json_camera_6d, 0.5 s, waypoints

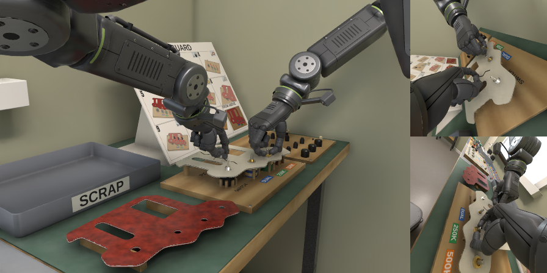R 128 42 772, -6 97 24, -84 8 -53, 4, tips 14 27 90, 15 50 91, 5 37 61, -8 34 54, -18 33 49. L 3 51 714, -9 92 37, -52 27 -81, 0, tips 27 -66 80, 24 -92 101, 5 -33 54, -8 -32 50, -19 -32 46. Base. Camera 273, 1 -96 -26
{"right": {"position": [0.128, 0.042, 0.772], "rotation": [0.533, 0.233, -0.814, -0.844, 0.078, -0.530], "gripper": 0.004, "thumb": [0.014, 0.027, 0.090], "index": [0.015, 0.050, 0.091], "middle": [0.005, 0.037, 0.061], "ring": [-0.008, 0.034, 0.054], "little": [-0.018, 0.033, 0.049]}, "left": {"position": [0.003, 0.051, 0.714], "rotation": [0.849, 0.269, -0.454, -0.519, 0.272, -0.810], "gripper": 0.000, "thumb": [0.027, -0.066, 0.080], "index": [0.024, -0.092, 0.101], "middle": [0.005, -0.033, 0.054], "ring": [-0.008, -0.032, 0.050], "little": [-0.019, -0.032, 0.046]}, "base": [0.000, 0.000, 0.000]}

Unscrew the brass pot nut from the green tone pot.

{"right": {"position": [0.128, 0.043, 0.771], "rotation": [0.998, -0.017, 0.066, 0.068, 0.199, -0.978], "gripper": 0.000, "thumb": [0.015, 0.034, 0.088], "index": [0.016, 0.045, 0.089], "middle": [0.006, 0.037, 0.056], "ring": [-0.008, 0.034, 0.051], "little": [-0.017, 0.033, 0.046]}, "left": {"position": [0.000, 0.063, 0.714], "rotation": [0.842, 0.277, -0.463, -0.524, 0.223, -0.822], "gripper": 0.000, "thumb": [0.027, -0.066, 0.080], "index": [0.024, -0.069, 0.106], "middle": [0.005, -0.033, 0.054], "ring": [-0.008, -0.032, 0.049], "little": [-0.018, -0.032, 0.046]}, "base": [0.000, 0.000, 0.000]}
